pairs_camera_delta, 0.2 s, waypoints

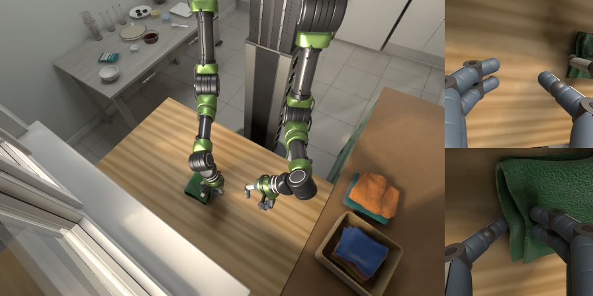R -52 193 1063, -14 48 86, -86 -49 13, 26, tips 0 -22 146, 12 21 146, -12 21 147. L 128 200 888, -24 56 79, -85 -51 10, 44, tips 0 31 145, 12 -30 146, -12 -30 147. Base. Camera 1833, -7 -53 -85

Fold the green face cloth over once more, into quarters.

R: position x=+10 y=+3 z=-4 rotation rx=-0.9 ry=+1.2 rz=-0.7 grip=-1 thumb thumb_x=+0 thumb_y=+0 thumb_z=+1 index index_x=+0 index_y=+0 index_z=+0 middle middle_x=+0 middle_y=+0 middle_z=+0 | L: position x=+0 y=+0 z=+0 grip=-1 thumb thumb_x=+0 thumb_y=+0 thumb_z=+0 index index_x=+0 index_y=+0 index_z=+0 middle middle_x=+0 middle_y=+0 middle_z=+0
